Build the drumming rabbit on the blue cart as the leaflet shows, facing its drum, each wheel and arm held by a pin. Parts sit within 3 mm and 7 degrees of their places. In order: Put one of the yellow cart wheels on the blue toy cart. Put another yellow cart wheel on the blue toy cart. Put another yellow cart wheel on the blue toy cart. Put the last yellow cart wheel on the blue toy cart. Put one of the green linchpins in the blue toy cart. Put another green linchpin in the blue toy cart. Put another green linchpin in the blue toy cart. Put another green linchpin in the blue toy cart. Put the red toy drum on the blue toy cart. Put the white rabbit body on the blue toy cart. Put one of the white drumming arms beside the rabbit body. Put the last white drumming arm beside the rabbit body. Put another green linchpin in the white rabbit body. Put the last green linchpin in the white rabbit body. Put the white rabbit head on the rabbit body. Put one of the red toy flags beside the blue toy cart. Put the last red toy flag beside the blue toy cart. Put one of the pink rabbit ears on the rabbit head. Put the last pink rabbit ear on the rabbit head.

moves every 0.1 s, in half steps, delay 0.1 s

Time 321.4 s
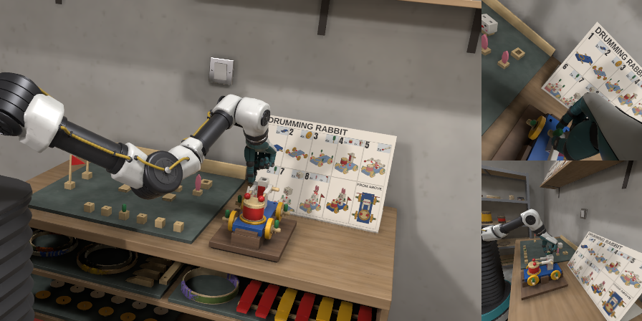C519 R522634614500600492531507595003t515533624i516558626m506544572r490540564l478539558e463610541

Rt500496500i500504499
Rt500496500
Rt500498500i499505500m500500501
Rm500500502r500500501l500500501
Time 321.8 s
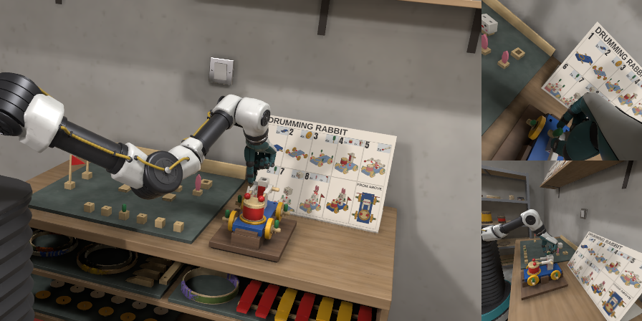C519 R522634614500600492531508595008t514529624i516562625m506544572r490540564l478539558e463610541

Rt500501500r500500502
Rl500500502
Rm500500501
R495494496
R494490494
R493488491
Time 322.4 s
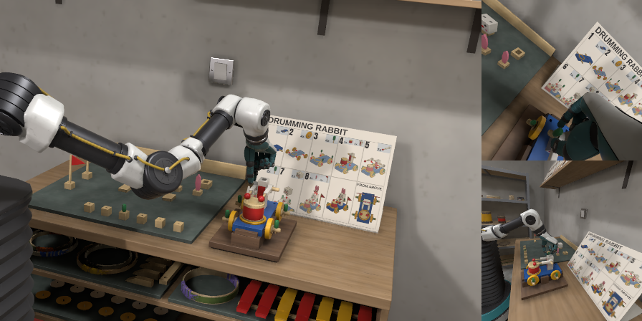C519 R522634614500600492531508595008t515530624i515564626m506544574r490540566l478539560e464610540

R494490492
R496494492
hold
hold
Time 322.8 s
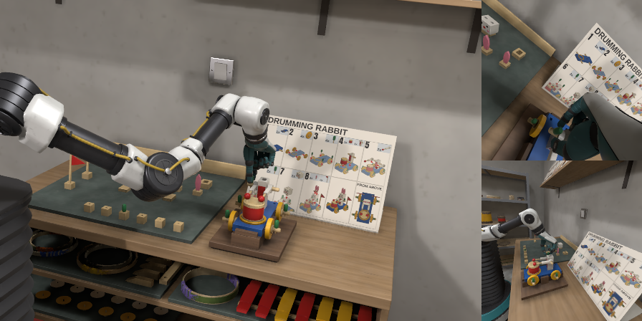C519 R522633612500600492531507595008t515530624i515564626m506544574r490540566l478539560e464610539

hold
R496496501
R497496503
hold
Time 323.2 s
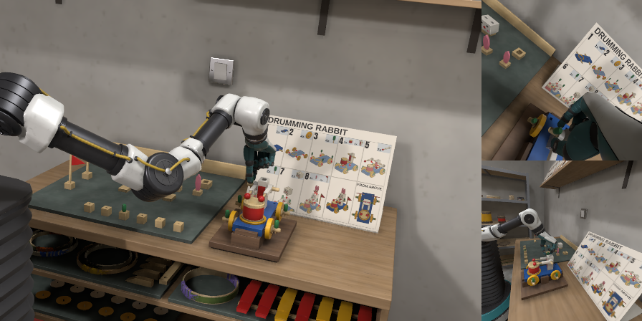C519 R522633613500600492531507595008t515530624i515564626m506544574r490540566l478539560e464610539

hold
hold
R499474497t501499500i500501500
R492454497502498501500
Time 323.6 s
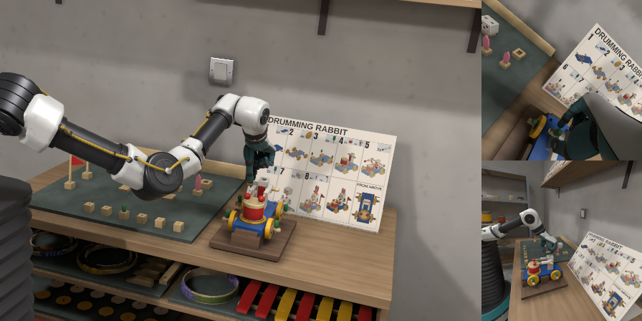C519 R522632613500600492531508595009t515530624i515564626m506544574r490540566l478539560e464610540

R461454497503492499500
R424476494504486499500t500499500
R395506490504482501500
R389524490504480501500
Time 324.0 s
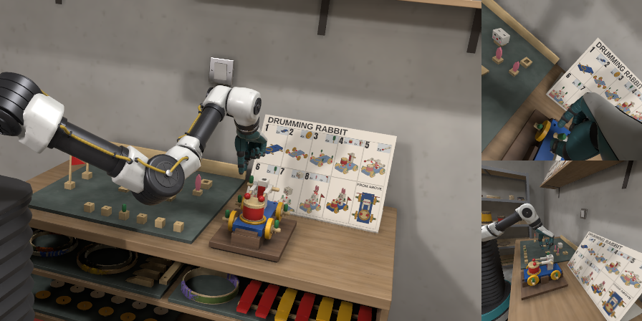C519 R510627612501600495524505597010t515529624i515564626m506544574r490540566l478539560e465612532

R384540491504480501500
R386544491506480502500
R384546491506480502500
R384546491505480504500
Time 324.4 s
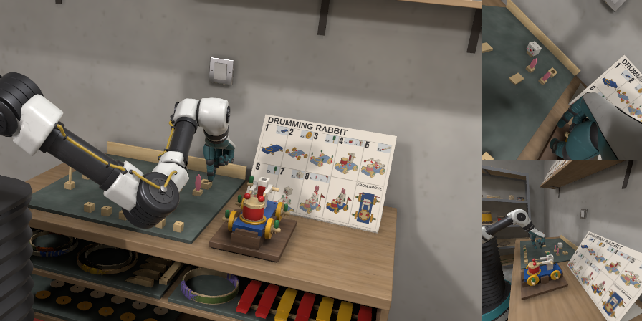C519 R488636611502600498510502599010t515529624i515564626m506544574r490540566l478539560e464618518

R386546491505480504500
R388546492506480502500
R388546492504480501500
R386546493504480501500
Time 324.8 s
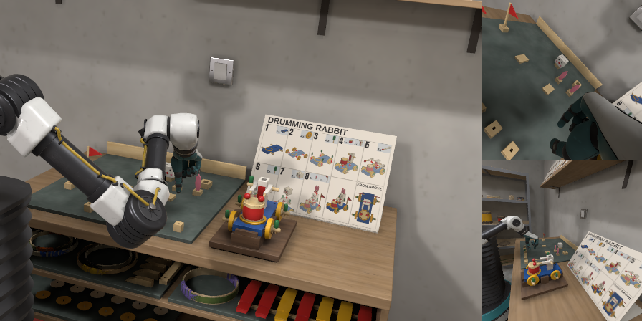C519 R467645609501600501497499600010t515529624i515564626m506544574r490540566l478539560e456627512

R388544494504478501500
R388542492506478502500
R388532492506480500500
R395524492504482499500
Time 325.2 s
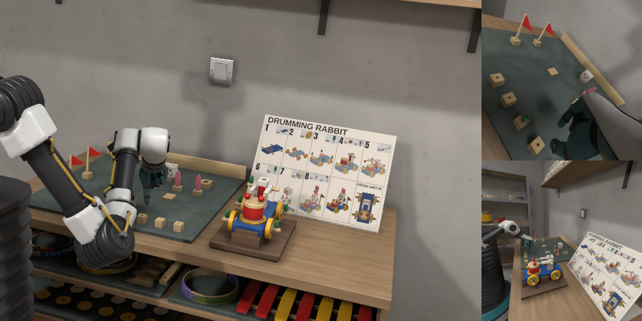C519 R445654608499600505483495598010t515529624i515564626m506544574r490540566l478539560e437642512

R423528496502486501500
R458538498
R487532500
hold
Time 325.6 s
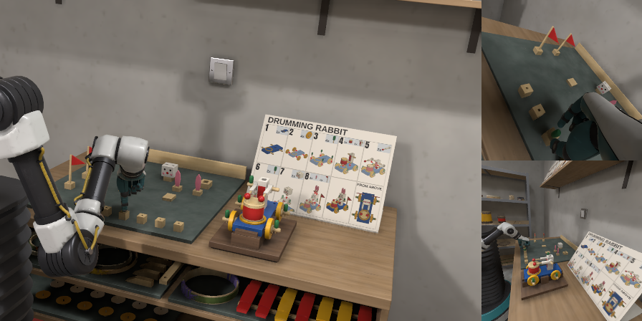C519 R435660607499600506477494597010t515529624i515564626m506544574r490540566l478539560e423649513

hold
hold
hold
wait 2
R499498502
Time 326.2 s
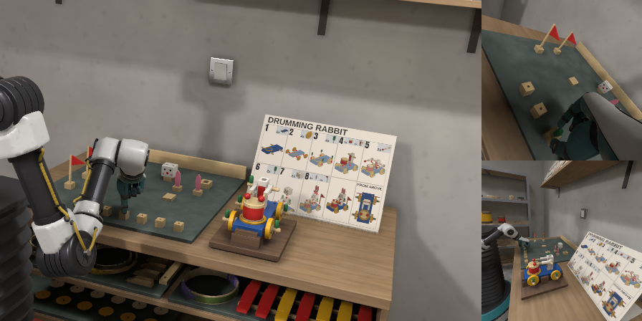C519 R435661607499600506477494597010t515529624i515564626m506544574r490540566l478539560e423649513

hold
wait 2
Rt500505500i501494500
R500498500
Rt500505500i501493500
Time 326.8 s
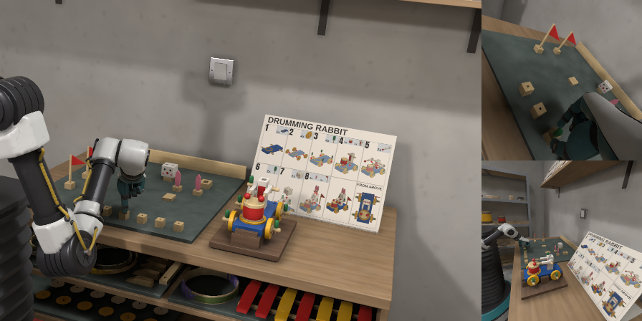C519 R435661607499600506477494597005t515532624i516560626m506544574r490540566l478539560e423648514

Rt500505500i501493500
Rt500505500i501494500
Rt500502499i500496498l501500499
Rm500500498r500500499
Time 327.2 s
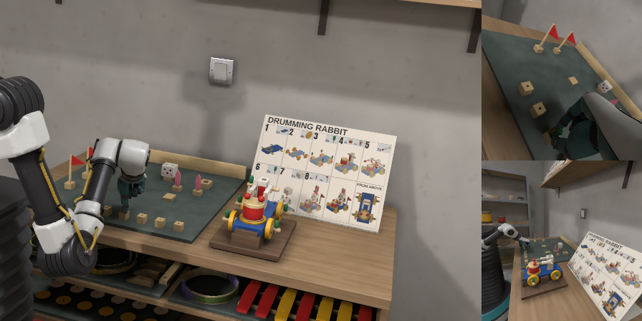C519 R435661607499600506477494597001t515534625i516557627m506544574r490540566l478539560e423648514

Ri500497498r500501498l501500498
Ri500498499m500500498
hold
hold
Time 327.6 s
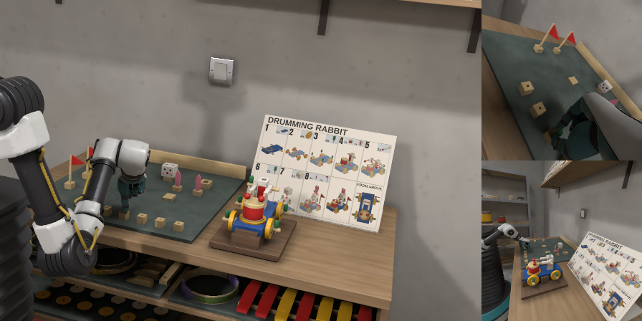C519 R435661607499600506477494597002t515533624i516557626m506544572r490541564l479539558e423648513

hold
hold
R498482499
R498466499
R498456499
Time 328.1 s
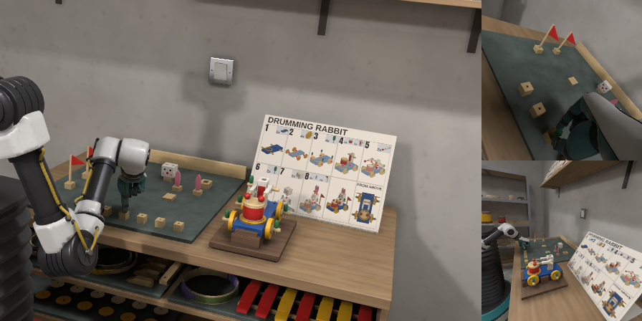C519 R436658607499600505477494597002t515533624i516557626m506544572r490541564l479539558e425648514

R498456499500498500500
R498458499
R501462498
R498474499
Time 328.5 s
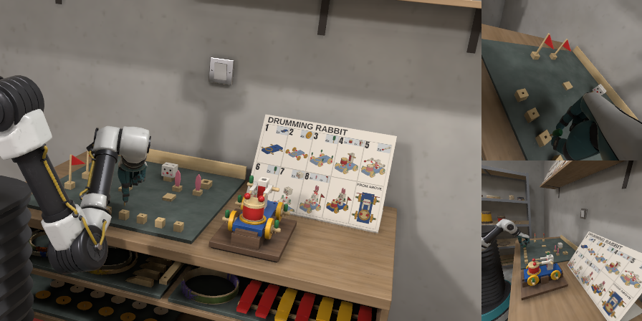C519 R436650607499600506476494597002t515533624i516557626m506544572r490541564l479539558e429646516

R498488499
hold
hold
R526488499498504499500
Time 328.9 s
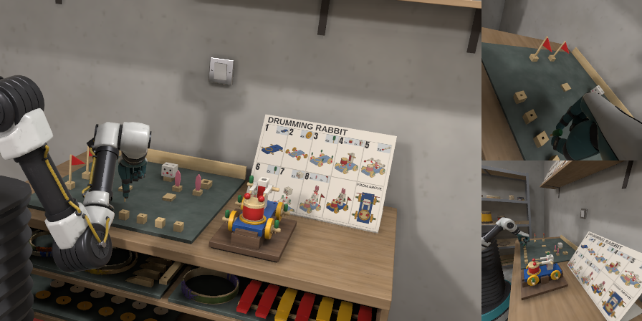C519 R436649607499600505476494597002t515533624i516557626m506544572r490541564l479539558e430646516

R557480495496510499500
R588470491494514498500
R600468489496516501500
R606464489496518501500
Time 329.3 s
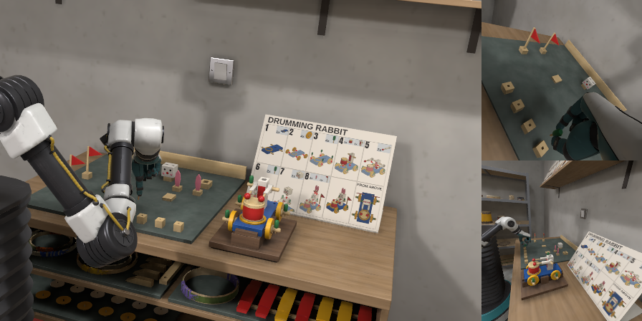C519 R451645605500600502484498599002t515533624i516557626m506544572r490541564l479539558e452631509

R604464488496518501500
R603464490494518498500
R605464491494518498500
R607464491494518498500
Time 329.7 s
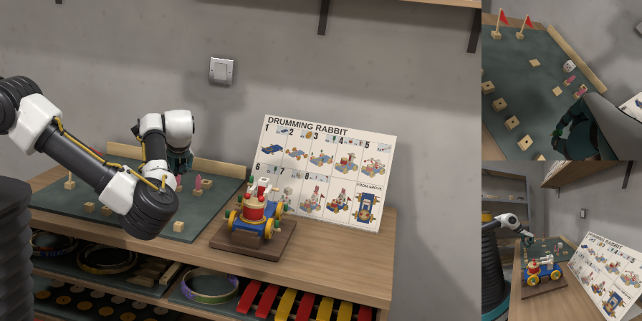C519 R472639603500600498496502600002t515533624i516557626m506544572r490541564l479539558e469608502

R610462490494518498500
R608462490496518499500
R608464490496518499500
R606464489494518498500
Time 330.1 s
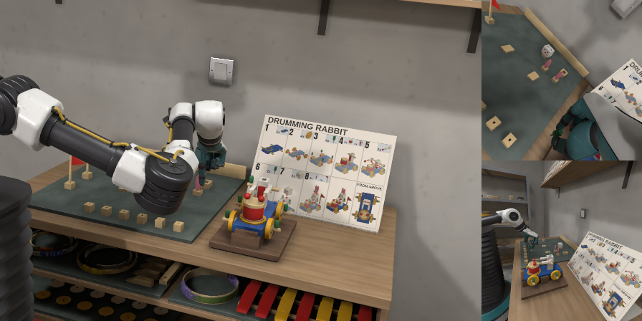C519 R494632601500600495508505600002t515533624i516557626m506544572r490541564l479539558e473598502

R608464490494518498500
R608464490494516498500
R606466489494516498500
R606466489492518499500
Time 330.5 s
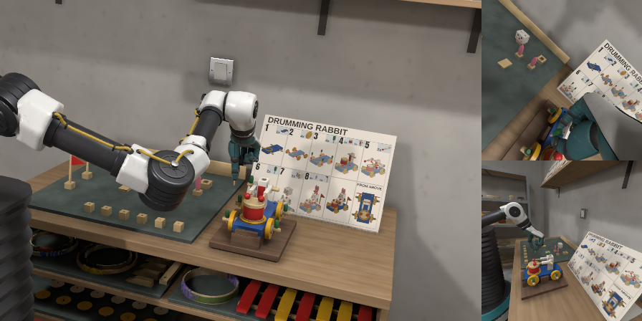C519 R516625598499600492520508598002t515533624i516557626m506544572r490541564l479539558e473602515

R603466490492518497500
R584470492494514498500
R564476493494510498500
R534484495
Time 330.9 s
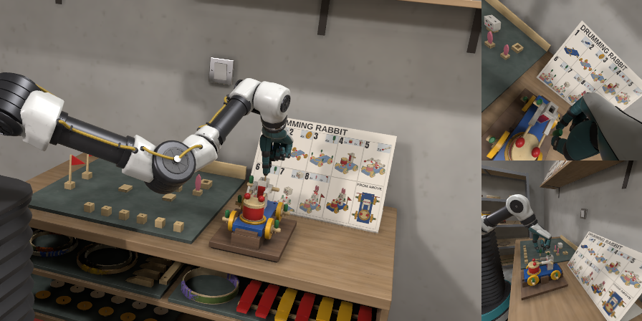C519 R534620597498599488530512595002t515533624i516557626m506544572r490541564l479539558e471599533

hold
hold
hold
hold
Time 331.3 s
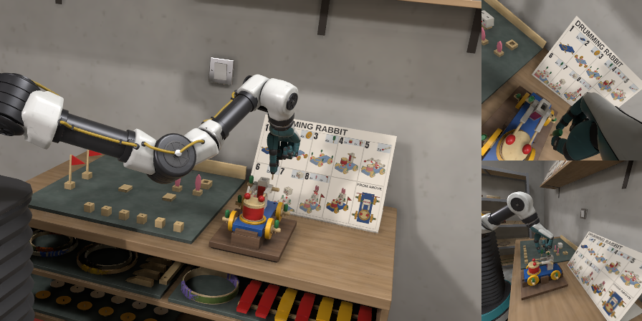C519 R535619596498599487530513594002t515533624i516557626m506544572r490541564l479539558e471598536

hold
hold
R495496496
hold
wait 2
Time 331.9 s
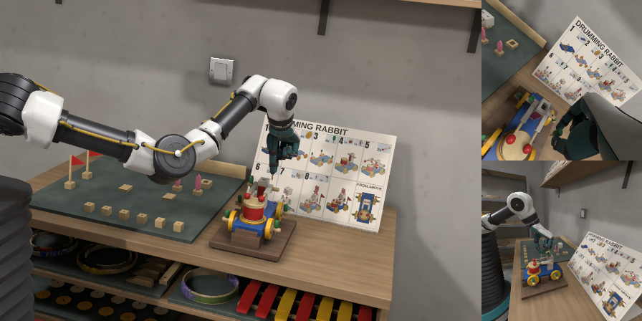C519 R535619596498599487530513594002t515533624i516557626m506544572r490541564l479539558e471598535

B501500500
B507500500
B517499500
B527499501
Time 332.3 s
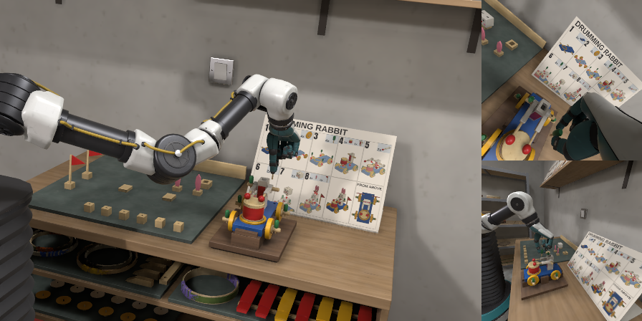C519 R536619598499599488530512595002t515533624i516557626m506544572r490541564l479539558e472598538

B530499501
B526499501
B515499500
hold
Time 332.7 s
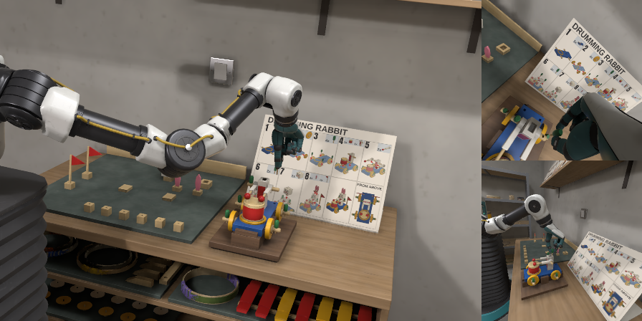C519 R540620611498599487530513594002t515533624i516557626m506544572r490541564l479539558e475598548

hold
hold
hold
hold
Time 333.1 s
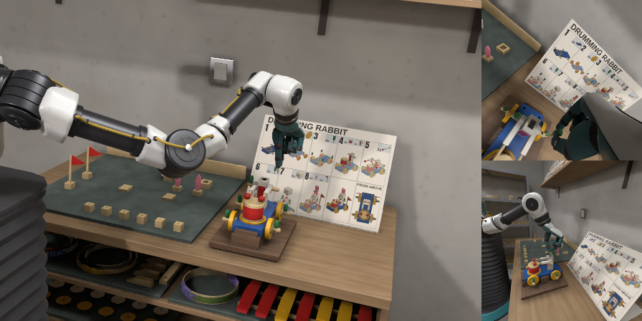C519 R539619608499599487530512595002t515533624i516557626m506544572r490541564l479539558e475598547

hold
hold
hold
R495498496
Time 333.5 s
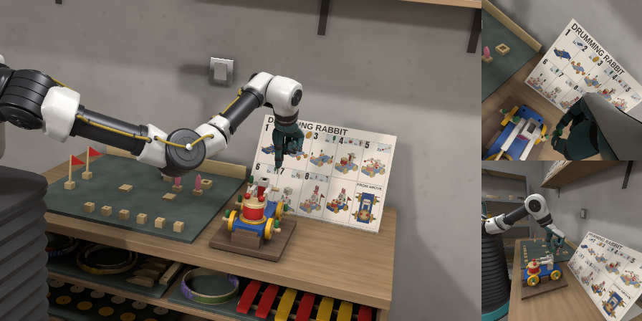C519 R539620609498599487530513594002t515533624i516557626m506544572r490541564l479539558e475598548

R495514496
R494532498502500501500
R497540497
R497536497
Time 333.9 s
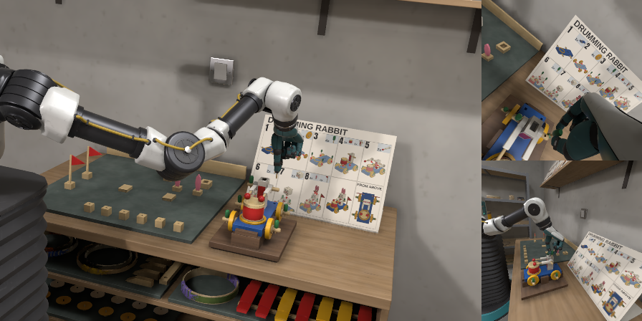C519 R539625609498599488530512595002t515533624i516557626m506544572r490541564l479539558e475600545

R497520497
hold
hold
hold
hold
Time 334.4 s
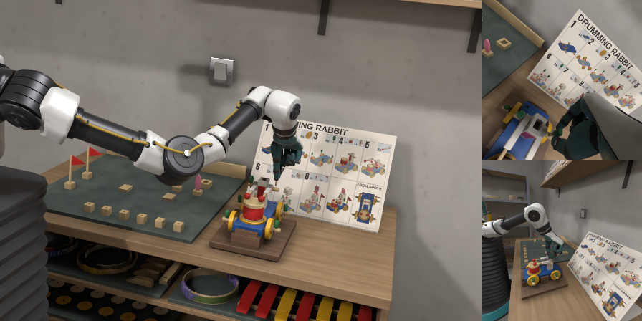C519 R539628609498599488530512595002t515533624i516557626m506544572r490541564l479539558e475602544

R496500499
R496504499
R496504499
R496502499
R498502499
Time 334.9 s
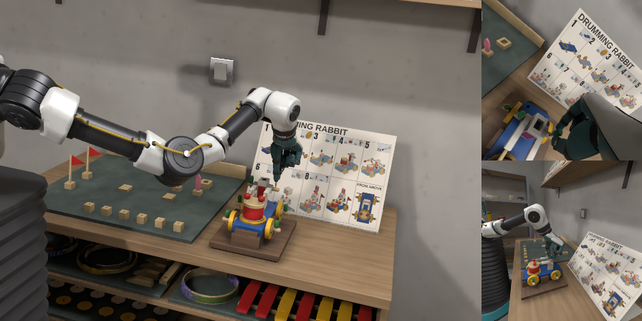C519 R539629609498599488530512595002t515533624i516557626m506544572r490541564l479539558e475602544

R496504499
R496502499
hold
hold
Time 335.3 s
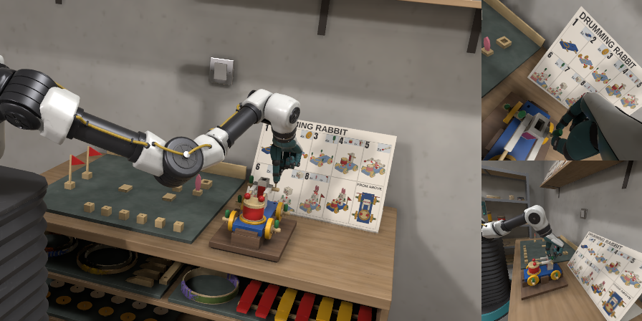C519 R539631609498599488530512595002t515533624i516557626m506544572r490541564l479539558e475602544

R497502497
R497510497501498498500
R495516496
R495514496501500496500
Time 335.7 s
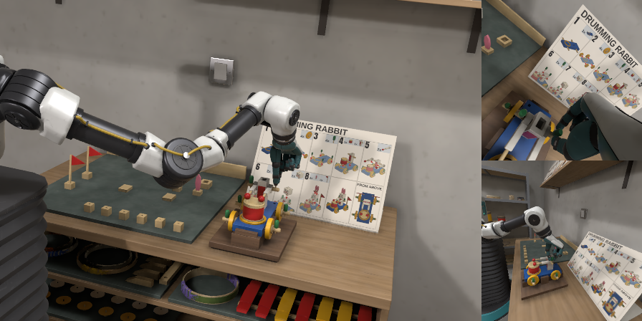C519 R539633609499599488529512595002t515533624i516557626m506544572r490541564l479539558e475603543

hold
hold
hold
Rm500500499r500500499
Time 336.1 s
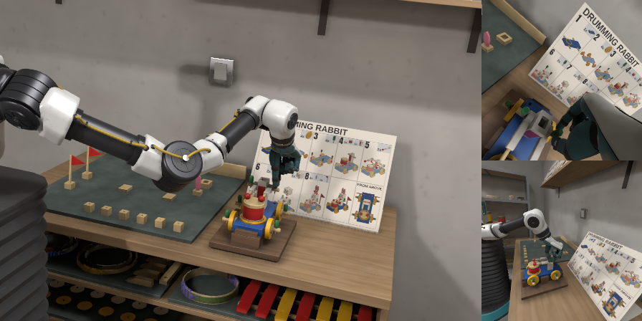C519 R539634609500599489530511595002t515533624i516557625m506544572r490541564l479539558e474604542

Rt500501500i500499500
Rt500499500i500501500m500500501r500500501
Rt500497500i500503500m500500501r500500501
Rt500496500i499504500
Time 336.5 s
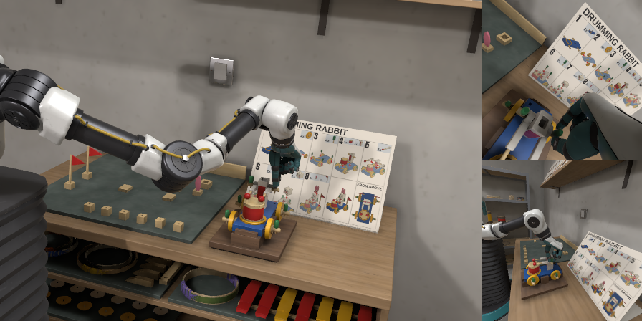C519 R539634609500599489530511595004t515532624i516558626m506544572r490541564l479539558e474604542

hold
Rt500499500i499504500l500500501
Rt500501500m500500501r500500501
Rl500500501
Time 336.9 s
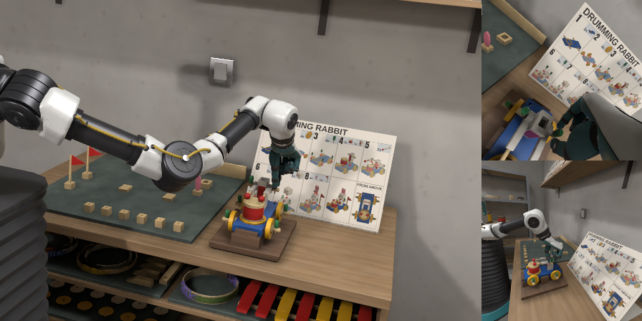C519 R539634609500599489530511595009t515529624i515562626m507544573r490541565l479539558e474604542

Ri500501500m500500501l500500501
Rr500500501
R497494497
R496490494
R494488492
R493488491
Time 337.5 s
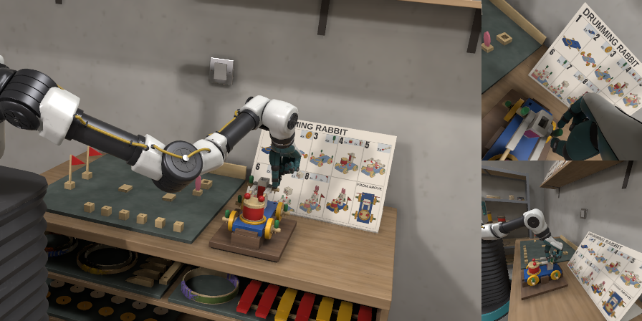C519 R539634608500599488530511595008t515530624i515563625m507544574r490541566l479539559e475604540

R494490494
R496492494
R496494494
R495496496
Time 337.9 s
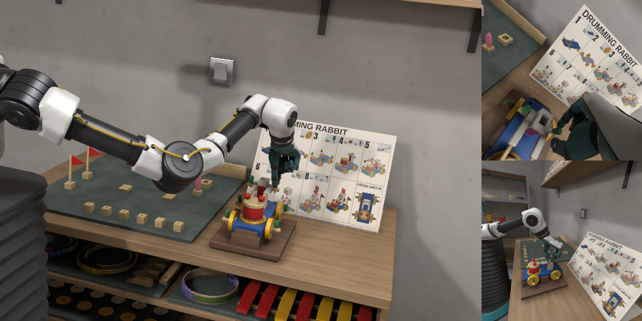C519 R538633607500599488530511595008t515530624i515563625m507544574r490541566l479539559e475604539

hold
hold
hold
R497498501
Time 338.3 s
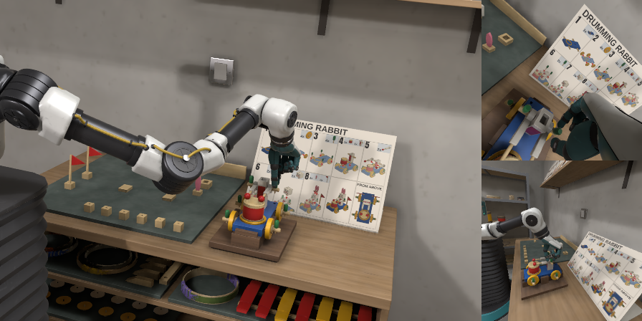C519 R538633607500599488530511595008t515530624i515563625m507544574r490541566l479539559e475604538

R499498504
R500500506
R500500506
R498502506
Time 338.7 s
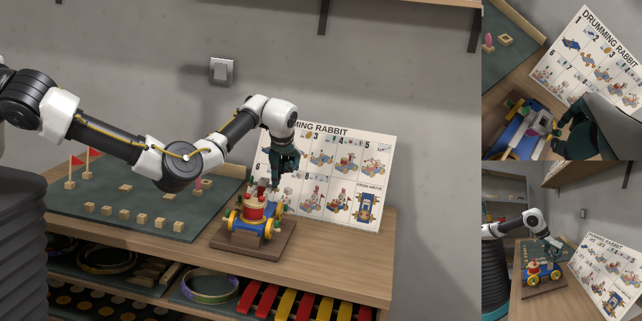C519 R539633608500599489530511595008t515530624i515563625m507544574r490541566l479539559e475604541

R498500506
hold
hold
hold
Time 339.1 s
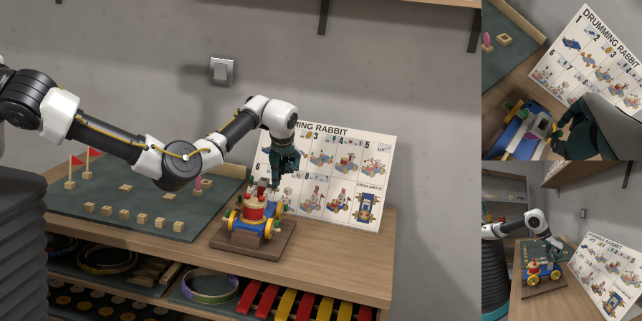C519 R539634610500599488530511595008t515530624i515563625m507544574r490541566l479539559e474604543

hold
hold
R496494494
R494490492
R495488490
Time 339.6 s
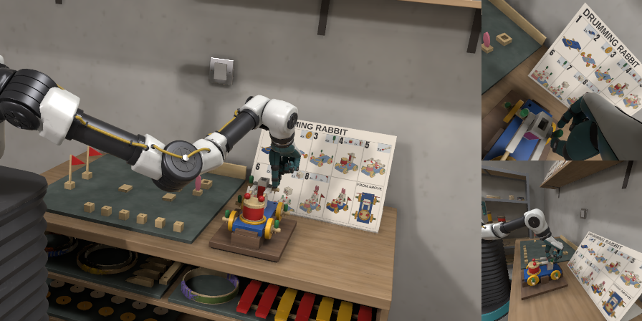C519 R539634609500599488530511595008t515530624i515563625m507544574r490541566l479539559e475604541

R495488490
R494492492
R496494492
R496496494
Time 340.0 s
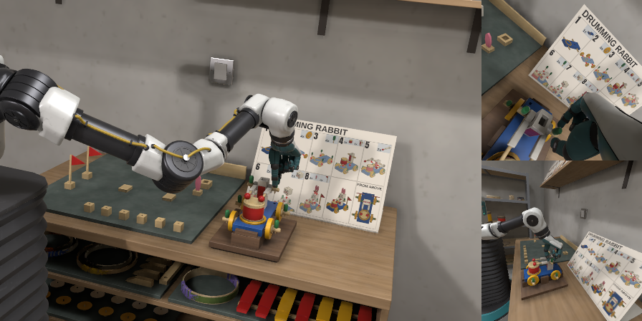C519 R539633608500599489530511595008t515530624i515563625m507544574r490541566l479539559e475604539

hold
hold
hold
R497476501
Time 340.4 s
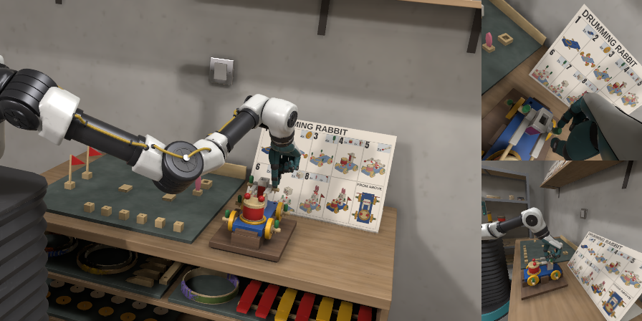C519 R539633607500599488530511595008t515530624i515563625m507544574r490541566l479539559e475604539

R497456501
R497440501
R496444499
R497460497
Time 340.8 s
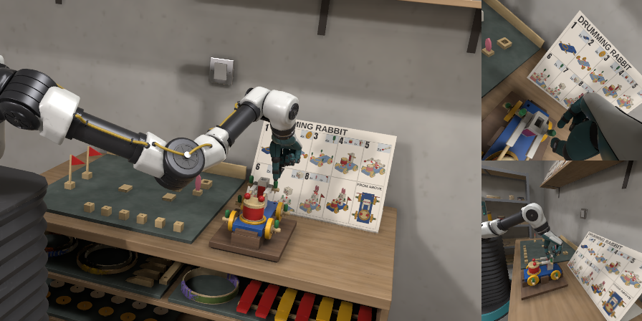C519 R539625608500599489530511595008t515530624i515563625m507544574r490541566l479539559e476601541

hold
hold
R496496499
hold
